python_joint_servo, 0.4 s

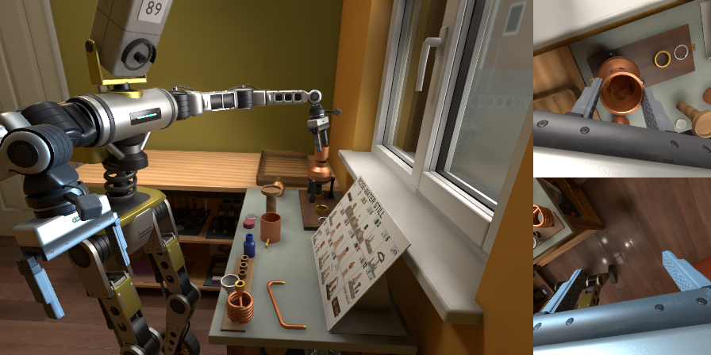R joints 136 102 -124 128 -96 93 -152, 324 -400 262, 20 0 -98, 0 -100 0, 110. L joints 91 68 -88 53 95 -80 -29, 505 572 254, 25 -6 -97, -23 -97 0, 56. Torso joints 466. Base. Camera 695 -657 579, -31 88 -36, 94 34 2
right.servo_j([2.367, 1.776, -2.171, 2.229, -1.668, 1.631, -2.660])
right.gripper.move(0.110)
left.servo_j([1.589, 1.187, -1.530, 0.931, 1.662, -1.395, -0.499])
left.gripper.move(0.056)
torso.move(0.466)
base.move(0.000, 0.000, 0.000)

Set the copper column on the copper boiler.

right.servo_j([2.367, 1.777, -2.171, 2.228, -1.669, 1.631, -2.661])
left.servo_j([1.582, 1.191, -1.530, 0.937, 1.663, -1.386, -0.495])
left.gripper.move(0.046)
